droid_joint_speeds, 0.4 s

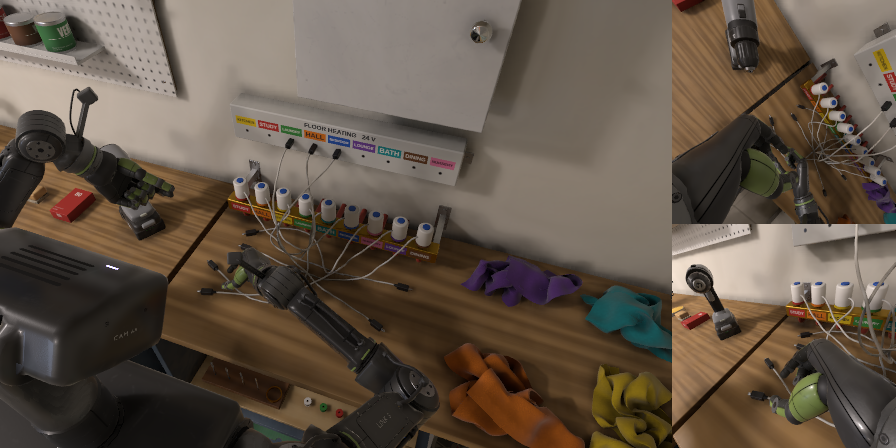R joints 50 22 -65 110 40 -54 79, 437 119 74, -17 70 -70, 97 24 1, 15, tips 15 26 124, 15 69 125, 6 43 74, -10 40 66, -22 40 60. L joints 66 59 -25 116 93 -101 138, 443 220 298, 25 -86 -44, -36 -50 79, 15, tips 15 -26 125, 15 -69 125, 6 -43 74, -10 -40 66, -22 -39 60. Torso joints 425. Base. Camera -59 -299 875, 66 22 -72, 33 -94 1

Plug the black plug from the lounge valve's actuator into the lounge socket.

[-0.04, -0.08, -0.04, -0.07, -0.07, 0.03, 0.00, 0.84, 0.000, 0.000, 0.000, 0.000, 0.000, 0.000, 0.000, 0.000, 0.000, 0.000, 0.000, 0.000, 0.000, 0.000, 0.000, 0.00, 0.01, 0.01, 0.01, 0.01, -0.01, -0.03, 0.84, 0.000, 0.000, 0.000, 0.000, 0.000, 0.000, 0.000, 0.000, 0.000, 0.000, 0.000, 0.000, 0.000, 0.000, 0.000, -0.001, 0.000, 0.000, 0.000]
